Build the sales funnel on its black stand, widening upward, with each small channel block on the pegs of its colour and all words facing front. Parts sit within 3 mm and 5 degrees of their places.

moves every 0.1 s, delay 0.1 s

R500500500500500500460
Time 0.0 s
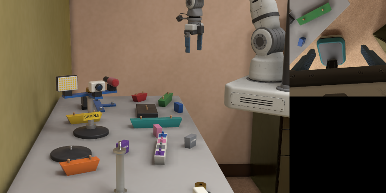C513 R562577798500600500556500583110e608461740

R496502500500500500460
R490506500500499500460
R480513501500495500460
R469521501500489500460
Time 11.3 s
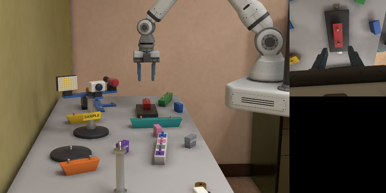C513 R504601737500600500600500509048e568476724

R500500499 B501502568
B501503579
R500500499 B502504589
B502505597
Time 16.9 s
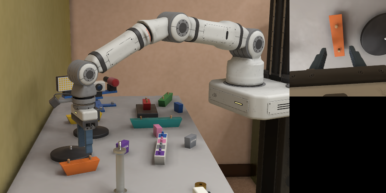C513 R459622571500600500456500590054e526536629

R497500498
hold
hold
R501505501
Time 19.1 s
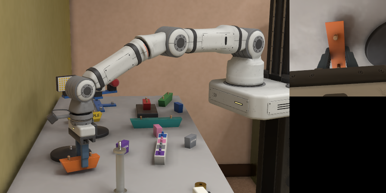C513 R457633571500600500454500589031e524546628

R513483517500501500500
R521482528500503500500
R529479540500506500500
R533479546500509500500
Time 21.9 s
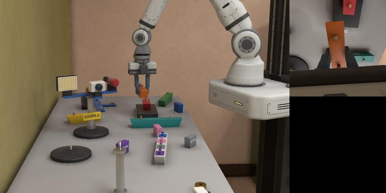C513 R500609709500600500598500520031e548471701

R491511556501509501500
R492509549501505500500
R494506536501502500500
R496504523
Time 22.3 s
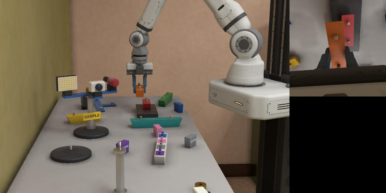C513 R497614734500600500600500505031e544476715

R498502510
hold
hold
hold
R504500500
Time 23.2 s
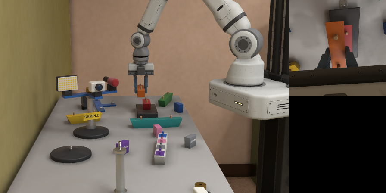C513 R498615738500600500600500506031e544477718

R512505500
R508505500
R505505500
R502505500
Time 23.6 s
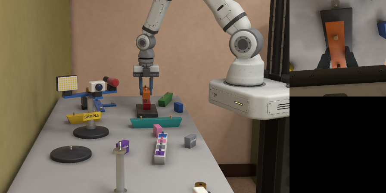C513 R504618738500600500600500506031e545477719

R500506501
R500507501
R500508500
R500507499
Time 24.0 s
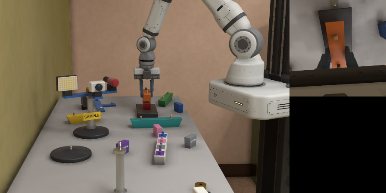C513 R505620738500600500600500506031e543479720

R500505500
hold
R500502500
hold
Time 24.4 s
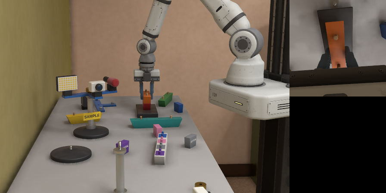C513 R505622738500600500600500506031e542480721

hold
R500502500500500500517
hold
hold
hold
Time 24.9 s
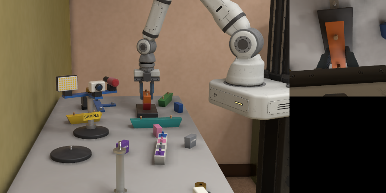C513 R505623738500600500600500506037e542480721

hold
hold
hold
hold
R500493500
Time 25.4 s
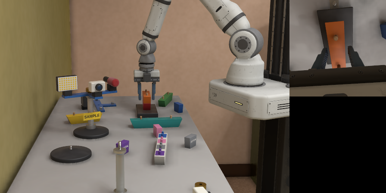C513 R505623738500600500600500506048e542480721

R500485500
R497478499500499500500
R491475497500497500506
R478476493500491500500
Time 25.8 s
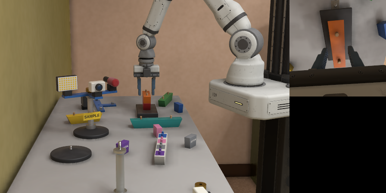C513 R504616738500600500600500507048e545477719

R466480489500483500500
R460486486500474500500
R461493484500468500500
R463500483500465500500
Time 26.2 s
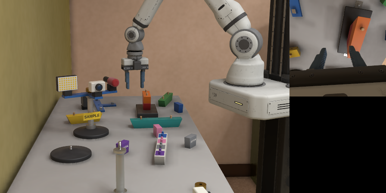C513 R490609733500600501594500535054e544476714

R464505482500464500500
R466508481499463500500
R467510480499463500500
R468512480500464500500
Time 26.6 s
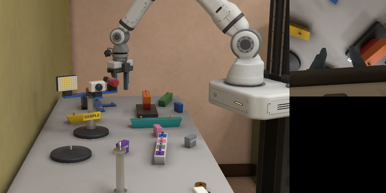C513 R475611725500600500563500578054e536481710

R468513480500464501500
R468513479500463501500
R468512479500463500500
R467512479500464500500
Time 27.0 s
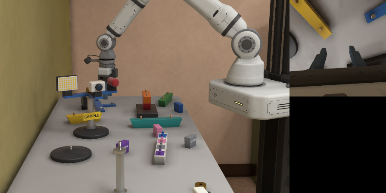C513 R462616717500600500514500599054e527490706

R466512478500466500500
R465511478500473501500
R466510479499481501500
R473507484499490500500
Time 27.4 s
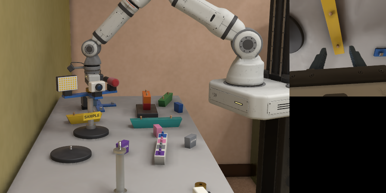C513 R447621707500600500470500595054e518500701

R482504490500496500500
R492501495
hold
R500500501
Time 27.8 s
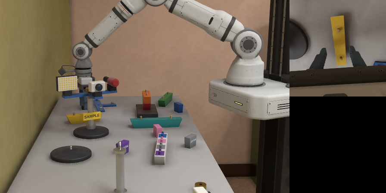C513 R440623703500600500464500593054e514507699

hold
R500501500
R500505501
R500511503500499500500
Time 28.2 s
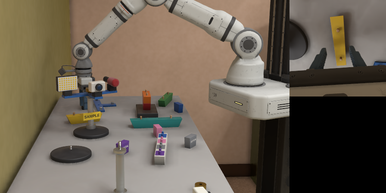C513 R440623703500600500464500593054e514507699

R500518504
R499522503
R499521501
R500518501500499500460
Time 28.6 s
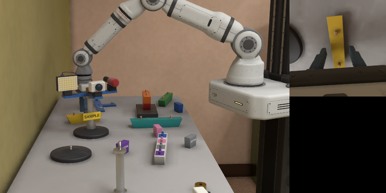C513 R440630705500600500463500593054e512512700

R501513500500499500460
R500509500500500500460
R500504500500500501460
R500502500500500500465
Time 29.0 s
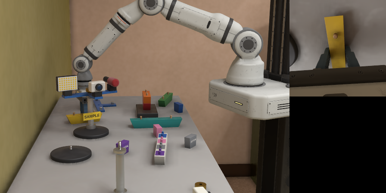C513 R440636705500600500462500593035e510516700

R500501500500500500500
hold
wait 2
R501494500
R501487500
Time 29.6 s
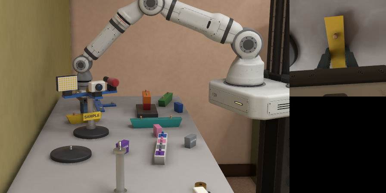C513 R440636705500600500462500593031e510516700

R503483502
R507483505500502500500
R516484511500506500500
R524483516500512500500
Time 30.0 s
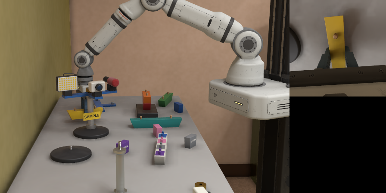C513 R442631706500600500463500593031e512511700

R530483519500522500500
R531484520500531500500
R531486520500536499500
R530487519500537499500
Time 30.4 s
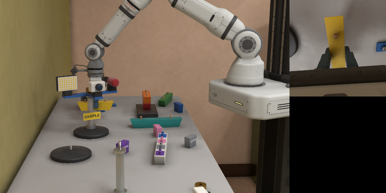C513 R453624713499600500493500600031e519500704

R529487519500538500500
R529487518500538500500
R529487519500538500500
R529487518500538499500
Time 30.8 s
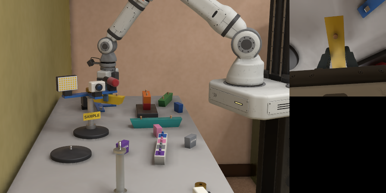C513 R465619721499600500546500589031e527491709

R529487518500538499500
R529488518500538500500
R531488518500537500500
R532488518500535500500
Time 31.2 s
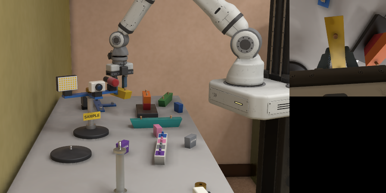C513 R478613729500600500586500551031e535483712

R532487518500529500500
R531487519500522499500
R525489515500512499500
R516493510501505500500
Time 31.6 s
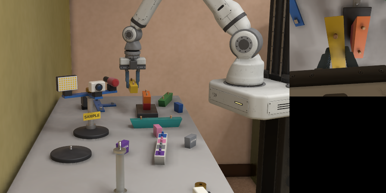C513 R491608737500600500600500510031e544476716

R507497505
R502499502
hold
hold
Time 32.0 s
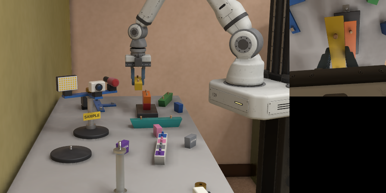C513 R495606740500600501600500505031e548474716

R504500500
R509500500
R515502501
R518503501
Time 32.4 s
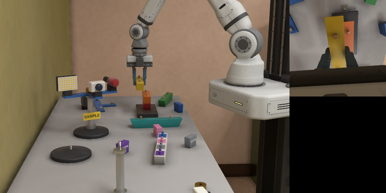C513 R498607740500600501600500505031e548473716

R517504501
R513505501
R509505500
R505505500
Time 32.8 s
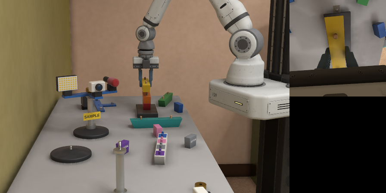C513 R504609740500600501600500505031e551472717

R502506500
R501506500
R500507500
R500507500
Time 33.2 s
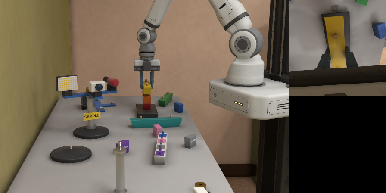C513 R505611740500600501600500505031e550473718

R500507500
R500505500
hold
R500502500500500500500
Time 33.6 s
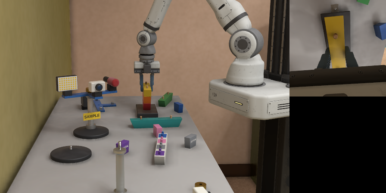C513 R505614740500600500600500505031e548475719

hold
hold
R500502500500500500517
hold
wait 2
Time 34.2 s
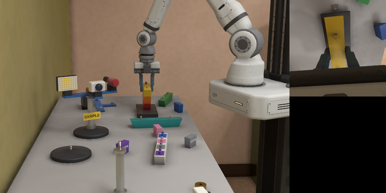C513 R505614740500600500600500505039e548475719

hold
hold
hold
hold
R500493500
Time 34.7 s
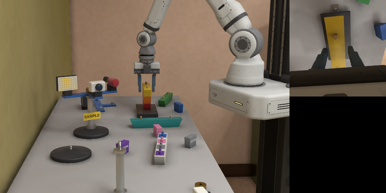C513 R505614740500600500600500505048e547475719

R501486500
R501479502
R502475508500501500506
R506473522500503500500
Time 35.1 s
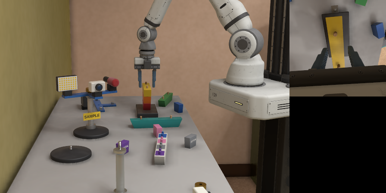C513 R505608741500600500600500505048e551472718

R512475536500505500500
R517483547500508500500
R520494552500510499500
R523509552500512499500
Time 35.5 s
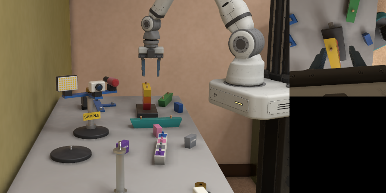C513 R511599757499600500600501496054e559469721

R525521548501512500500
R526532541501511500500
R526539535501510500500
R523540528500508500500
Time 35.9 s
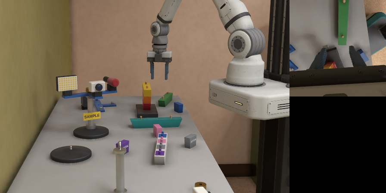C513 R521609776500600500598500480054e560474734

R519536523500505500500
R513525516
R508514511501501499500
R503506506
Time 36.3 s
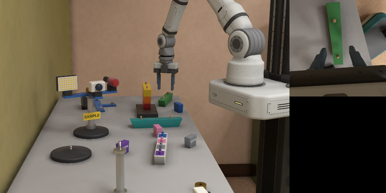C513 R528622785500600500596500473054e559483747

hold
R500500500
hold
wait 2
R499505501
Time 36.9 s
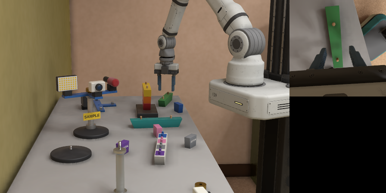C513 R529623786500600500596500473054e559484748

R499511503
R499518504
R499522504
R500522502
